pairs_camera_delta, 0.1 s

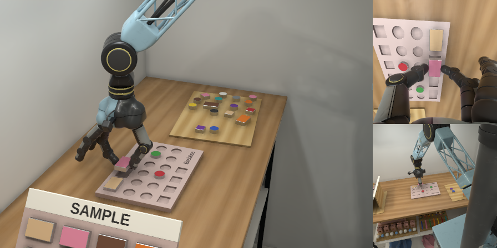R -158 87 1222, -3 89 46, -95 -16 26, 28, tips 0 -27 176, 30 107 169, 0 24 178, -30 108 169. Camera 694, 3 -89 -46

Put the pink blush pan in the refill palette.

position x=+0 y=+6 z=+3 rotation rx=+0.0 ry=-0.1 rz=+0.0 grip=-15 thumb thumb_x=+0 thumb_y=+4 thumb_z=-2 middle middle_x=+0 middle_y=-5 middle_z=-1 ring ring_x=+0 ring_y=+0 ring_z=+0
